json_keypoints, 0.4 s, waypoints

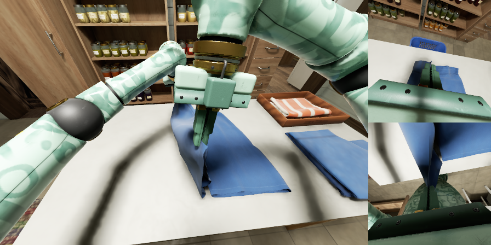R 349 -54 255, -26 13 -96, -4 -99 -13, 3. L 731 -47 162, 59 -17 -79, -11 -99 13, 3. Base. Head -6 43. Camera 203 -8 436, 73 -7 -68, -10 -100 0
{"right": {"points": [380.4, -70.3, 369.9, 349.6, -43.1, 256.6, 348.7, -65.4, 253.8]}, "left": {"points": [660.0, -27.2, 256.9, 730.1, -58.5, 163.9, 732.5, -35.9, 160.9]}, "base": [0.0, 0.0, 0.000], "head": [-0.100, 0.749]}

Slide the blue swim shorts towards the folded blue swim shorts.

{"right": {"points": [380.8, -46.2, 370.4, 349.9, -20.0, 257.0, 349.1, -39.8, 254.4]}, "left": {"points": [660.9, -2.0, 257.3, 731.0, -31.9, 164.1, 733.1, -12.2, 161.5]}, "base": [0.0, -21.9, 0.000], "head": [-0.099, 0.748]}
